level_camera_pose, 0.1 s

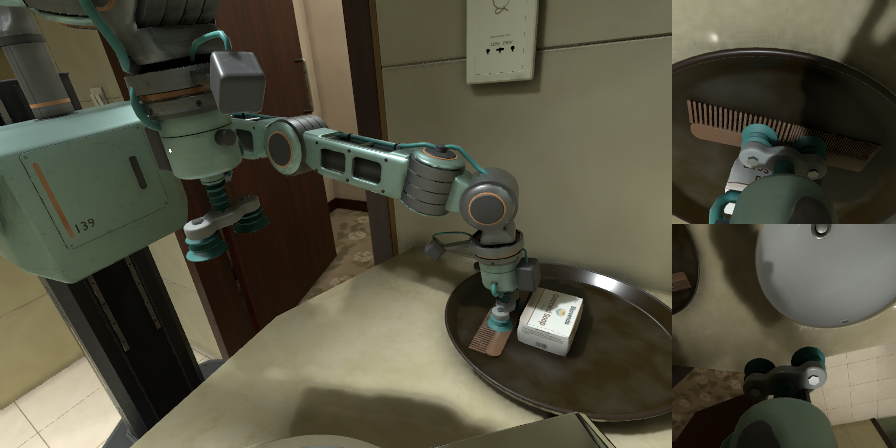R -110 131 278, 0 100 0, -58 0 -82, 40. L 197 399 438, 13 99 -10, 62 0 79, 40. Camera 403, -7 43 90, 99 15 0
R473533319500600500442500418040 L549600359513599490562500579040

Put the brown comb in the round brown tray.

L549599359
